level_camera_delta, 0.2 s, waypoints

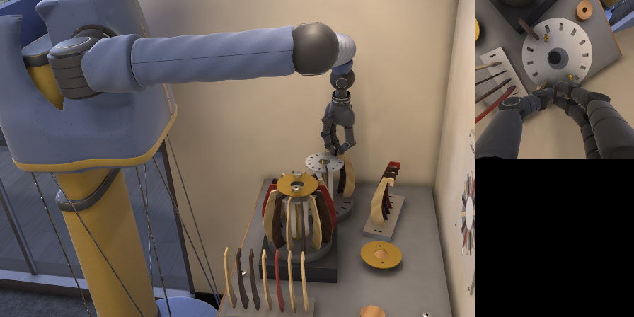R 263 851 1460, -3 100 6, -61 -6 79, 0, tips 0 -11 176, 15 10 177, -15 10 178. Base. Camera 1071, -5 51 86, 100 10 0

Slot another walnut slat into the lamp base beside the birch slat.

R500502501499499500500t500528484i500479490m500477489 B500500500
